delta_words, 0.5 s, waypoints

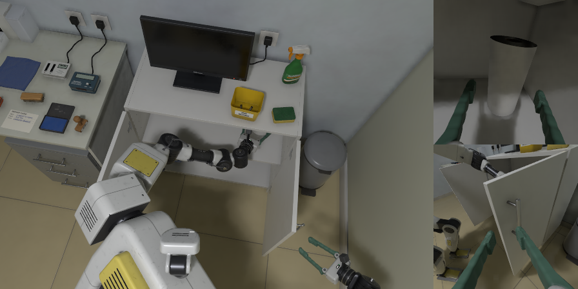R 407 1316 203, -62 44 65, 73 0 69, 44. L 262 1436 818, 43 30 85, 89 1 -45, 124. Camera 1577, 3 90 44, 100 -3 0

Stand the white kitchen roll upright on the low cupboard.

L right 43 down 4 away 87 tipaway 0
